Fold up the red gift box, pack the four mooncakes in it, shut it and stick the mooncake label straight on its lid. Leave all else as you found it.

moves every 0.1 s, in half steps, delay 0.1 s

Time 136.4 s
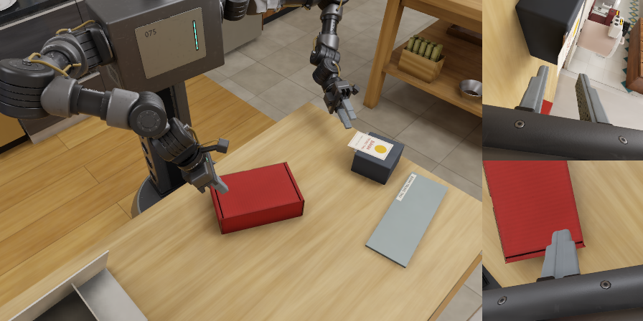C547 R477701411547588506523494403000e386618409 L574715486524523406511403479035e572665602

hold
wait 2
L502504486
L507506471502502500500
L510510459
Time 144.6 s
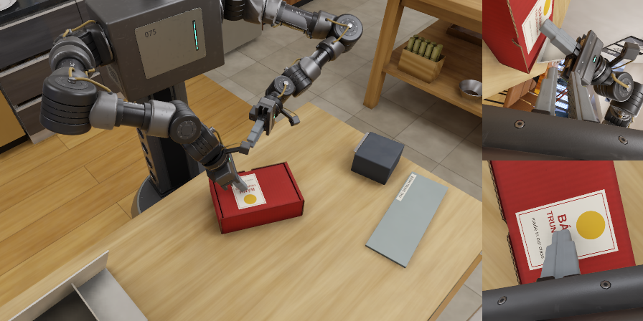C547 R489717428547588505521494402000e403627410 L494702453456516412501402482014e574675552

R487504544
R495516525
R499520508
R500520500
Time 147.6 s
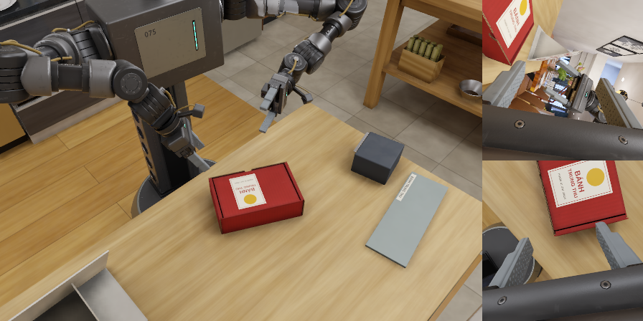C547 R461692432548588504521493402090e372609412 L504685461456516411501402482090e578659567

R488492499
L502500500
hold
hold
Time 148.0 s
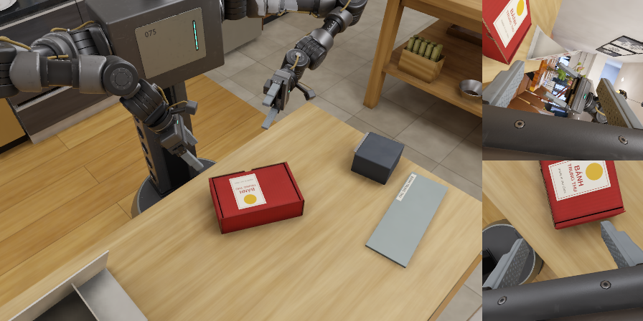C547 R460691432547588505521494402090e370609413 L505684461456516411501402482090e578659568

hold
hold
hold
hold
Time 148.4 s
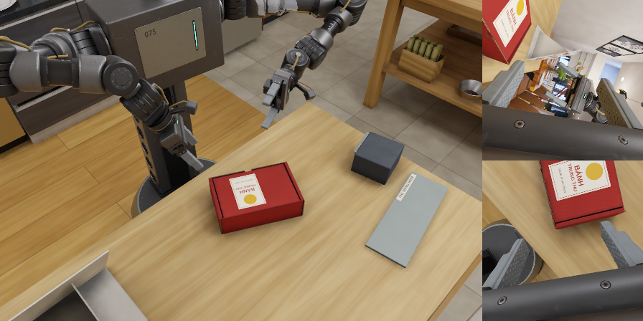C547 R460691432547588505521494402090e370609413 L505684462456516411501402482090e578659568

hold
hold
hold
hold
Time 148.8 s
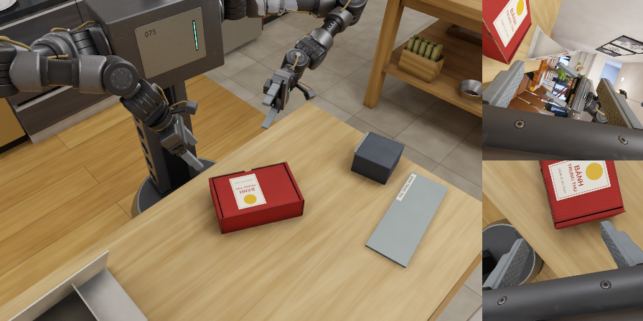C547 R460691432547588505521494402090e370609413 L505684462456516411501402482090e578659568

hold
hold
hold
hold
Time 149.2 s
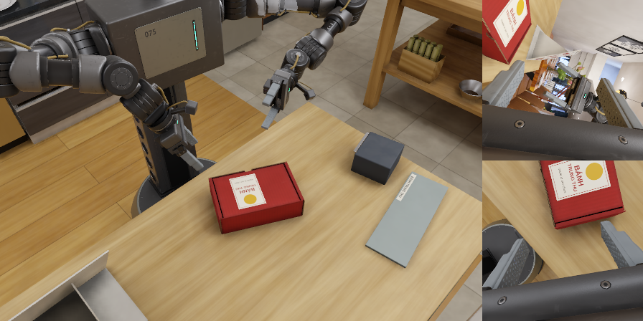C547 R460691432547588505521494402090e370609413 L505684462456516411501402482090e578659568

done
